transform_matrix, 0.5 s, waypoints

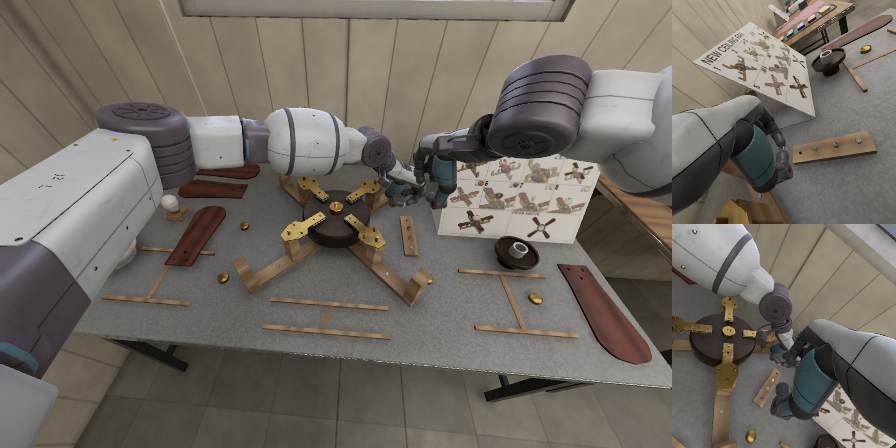R 640 -113 275, 1 1 -100, 96 28 2, 22, tips 24 28 133, 25 87 135, 9 54 92. L 804 -110 83, 4 -6 -100, -40 91 -7, 0, tips 24 -43 133, 27 -71 136, 9 -54 88. Base. Camera 218 12 615, 66 11 -75, 16 -99 0
right matrix: -0.282 0.959 0.013 0.640 0.959 0.282 0.011 -0.113 0.006 0.016 -1.000 0.275; gripper: 0.022; thumb: 0.024 0.028 0.133; index: 0.025 0.087 0.135; middle: 0.009 0.054 0.092
left matrix: -0.916 -0.399 0.036 0.804 -0.401 0.914 -0.062 -0.110 -0.008 -0.072 -0.997 0.083; gripper: 0.000; thumb: 0.024 -0.043 0.133; index: 0.027 -0.071 0.136; middle: 0.009 -0.054 0.088
base: 0.000 0.000 0.000

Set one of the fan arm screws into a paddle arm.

right matrix: -0.282 0.959 0.013 0.641 0.960 0.281 0.009 -0.113 0.005 0.015 -1.000 0.274; gripper: 0.023; middle: 0.009 0.054 0.093
left matrix: -0.873 -0.487 0.035 0.796 -0.488 0.871 -0.061 0.000 -0.001 -0.071 -0.997 0.153; gripper: 0.001; thumb: 0.024 -0.045 0.132; index: 0.027 -0.070 0.135
base: 0.000 0.000 0.001
